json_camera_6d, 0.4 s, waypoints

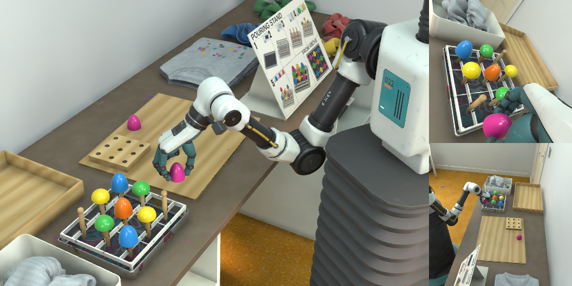R -94 73 1503, 0 83 55, -96 15 -22, 32, tips 15 22 124, 24 69 126, 6 69 125, -10 41 57, -21 41 52. Base. Camera 1025, 0 -83 -56
{"arm": {"position": [-0.094, 0.073, 1.503], "rotation": [0.267, 0.533, -0.803, -0.964, 0.147, -0.224], "gripper": 0.032, "thumb": [0.015, 0.022, 0.124], "index": [0.024, 0.069, 0.126], "middle": [0.006, 0.069, 0.125], "ring": [-0.010, 0.041, 0.057], "little": [-0.021, 0.041, 0.052]}, "base": [0.000, 0.000, 0.000]}

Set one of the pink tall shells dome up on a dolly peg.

{"arm": {"position": [-0.125, 0.118, 1.472], "rotation": [0.350, 0.522, -0.778, -0.937, 0.191, -0.293], "gripper": 0.018, "thumb": [0.015, 0.033, 0.122], "index": [0.023, 0.064, 0.124], "middle": [0.006, 0.065, 0.123], "ring": [-0.010, 0.041, 0.057], "little": [-0.021, 0.041, 0.052]}, "base": [0.000, 0.000, 0.001]}
